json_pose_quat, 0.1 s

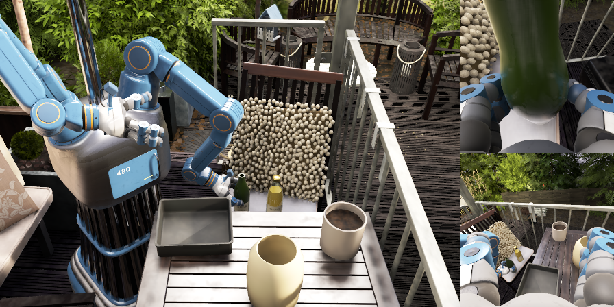R 460 -74 1195, 36 91 -18, 90 -39 -18, 115, tips 0 -72 116, 15 70 117, -15 70 117. L 289 373 564, 65 56 -50, 65 -76 0, 58, tips 0 41 115, 14 -39 117, -16 -40 117. Camera 1256 -507 1751, -61 52 -60, 65 76 0
{"right": {"position": [0.460, -0.074, 1.195], "rotation": [0.406, -0.673, -0.373, -0.493], "gripper": 0.115, "thumb": [0.000, -0.072, 0.116], "index": [0.015, 0.070, 0.117], "middle": [-0.015, 0.070, 0.117]}, "left": {"position": [0.289, 0.373, 0.564], "rotation": [0.174, -0.813, -0.301, -0.466], "gripper": 0.058, "thumb": [0.000, 0.041, 0.115], "index": [0.014, -0.039, 0.117], "middle": [-0.016, -0.040, 0.117]}}

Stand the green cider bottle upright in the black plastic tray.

{"right": {"position": [0.460, -0.075, 1.196]}, "left": {"position": [0.292, 0.372, 0.593], "rotation": [0.173, -0.813, -0.297, -0.470], "gripper": 0.043, "thumb": [0.000, 0.019, 0.108], "index": [0.015, -0.021, 0.112], "middle": [-0.015, -0.021, 0.112]}}
